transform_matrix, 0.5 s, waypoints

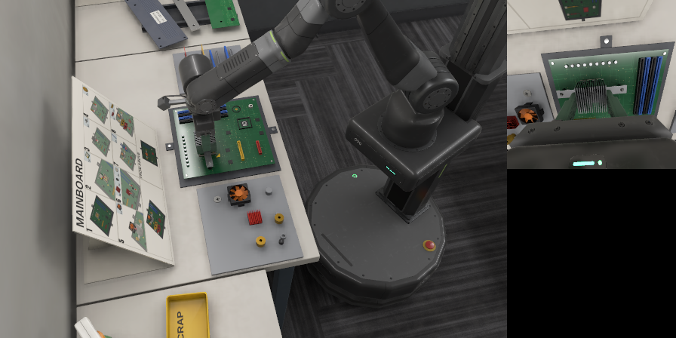R 559 -278 903, 0 0 -100, -42 -91 0, 51. Base. Camera 948 420 1882, -36 -45 -82, -79 61 1
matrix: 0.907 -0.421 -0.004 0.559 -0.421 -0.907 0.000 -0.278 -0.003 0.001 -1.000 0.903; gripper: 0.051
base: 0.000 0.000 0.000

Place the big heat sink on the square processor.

matrix: 0.907 -0.421 0.002 0.559 -0.421 -0.907 -0.003 -0.277 0.004 0.002 -1.000 0.896; gripper: 0.061
